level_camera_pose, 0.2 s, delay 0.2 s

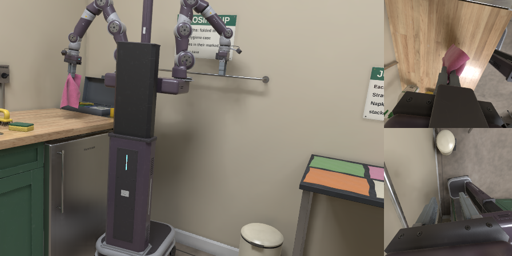R 176 -3 1837, 0 100 0, -27 0 -96, 54. L -734 91 1931, -9 99 4, 90 10 -43, 9. Base. Camera 1270, 2 18 98, 100 -9 0
R544499709500600500473500404054 L317523733491599504590510457009 B500500500

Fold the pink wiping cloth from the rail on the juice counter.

L319523744491599505587510453004 B481495525
